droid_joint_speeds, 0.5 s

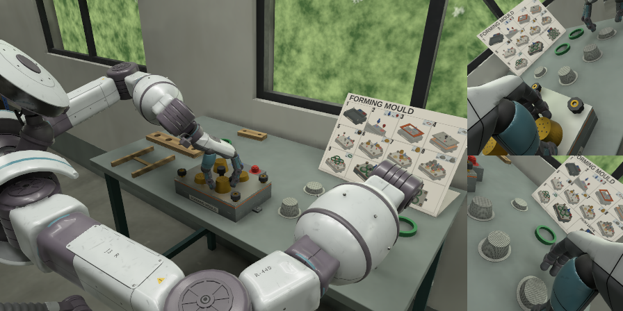R joints 126 80 -84 84 106 -63 -29, 748 -605 915, 1 0 -100, 87 50 0, 64, tips 21 16 153, 34 100 155, 9 100 155. L joints 138 17 -90 119 64 -82 85, 606 -184 949, 1 -1 -100, -94 35 -1, 41, tips 21 -27 153, 34 -88 155, 9 -89 155. Torso joints 278. Base. Camera 37 -964 1511, 56 70 -44, 78 -63 -3

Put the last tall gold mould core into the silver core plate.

[0.01, 0.01, -0.14, 0.03, 0.03, 0.12, -0.02, 0.46, 0.000, 0.000, 0.000, 0.000, 0.000, 0.000, 0.000, 0.000, 0.000, 0.08, 0.01, 0.05, -0.03, 0.11, -0.02, -0.04, 0.56, 0.000, 0.012, 0.000, 0.001, -0.013, 0.000, 0.000, -0.013, 0.000, 0.002, 0.000, 0.000, 0.000]
